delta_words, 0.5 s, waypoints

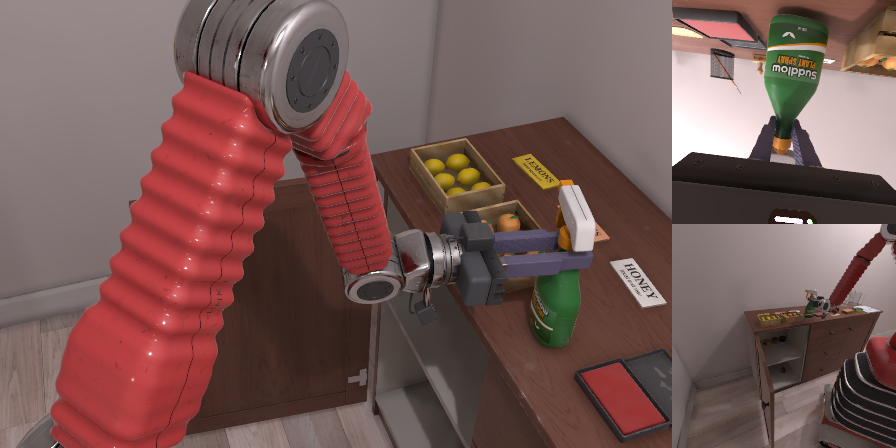R 314 666 728, 99 5 16, -16 0 99, 28. Camera 1190, 0 65 76, 100 0 0

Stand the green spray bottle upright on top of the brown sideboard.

R down 12 near 1 tipaway 0 close 27
